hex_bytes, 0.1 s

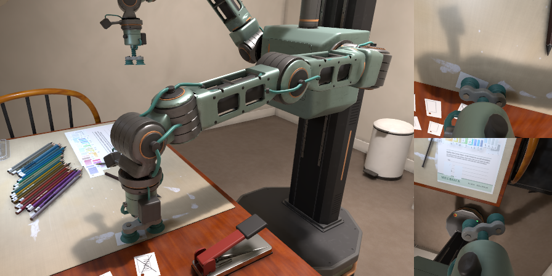R -230 188 1022, 3 99 -14, -85 10 51, 40. L -113 387 450, -4 100 -3, 86 5 52, 0. Camera 381, 0 40 92, 100 0 0

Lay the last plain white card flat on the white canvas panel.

8008008008008008000007FE7F77D3842801803FFF
